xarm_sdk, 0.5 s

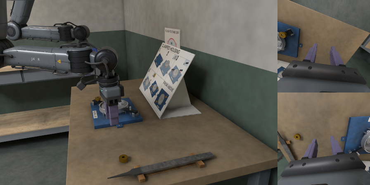R 315 -307 91, 0 0 -100, -22 98 0, 44. L 214 188 141, 0 0 -100, -23 97 0, 44. Base. Camera 300 -1014 431, 15 93 -34, 98 -17 -5
right.set_servo_cartesian([315.1, -306.6, 90.6, 179.8, 0.1, -167.6])
right.set_gripper_position(396)
left.set_servo_cartesian([213.6, 188.3, 141.1, -179.8, 0.0, -167.0])
left.set_gripper_position(396)
base.move(0.0, 0.0, 0.0)

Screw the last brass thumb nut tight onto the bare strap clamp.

right.set_servo_cartesian([332.3, -411.4, 69.9, 180.0, -0.1, -157.1])
left.set_servo_cartesian([213.7, 188.0, 141.2, -179.8, 0.0, -167.0])
